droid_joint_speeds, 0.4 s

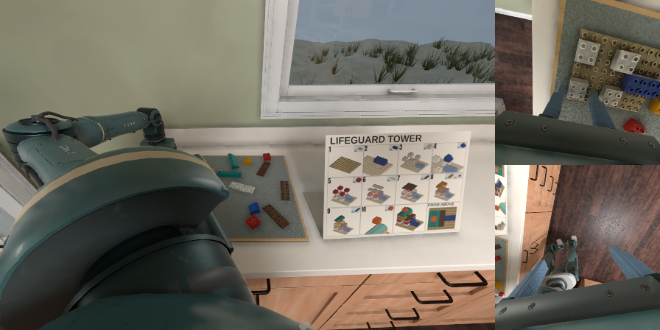R joints -16 143 43 84 -39 106 -150, 384 -272 465, 0 0 -100, 0 -100 0, 110. L joints 90 118 -104 72 -86 76 10, 113 739 51, 0 1 -100, 83 -56 0, 41. Torso joints 456. Base. Head 57 37. Camera 76 73 498, 43 67 -60, 84 -54 0

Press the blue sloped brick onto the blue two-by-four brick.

[0.00, 0.00, 0.00, 0.00, 0.00, 0.00, 0.00, 0.00, -0.05, 0.12, 0.12, 0.58, -0.12, 0.06, 0.03, 0.67, -0.001, 0.000, 0.000, 0.000, 0.00, 0.00]
